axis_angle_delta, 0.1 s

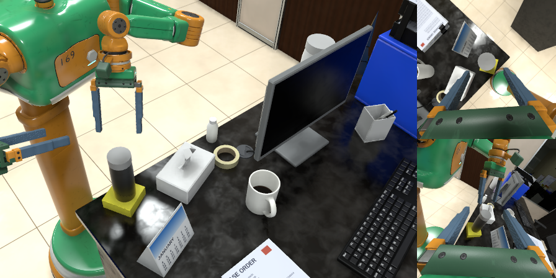R 249 -194 302, 16 93 -32, 93 -4 36, 80. L 288 -49 241, 23 -31 -92, -82 -57 -1, 80. Camera 809 -497 902, -37 59 -72, 82 57 5

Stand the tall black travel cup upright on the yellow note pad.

done
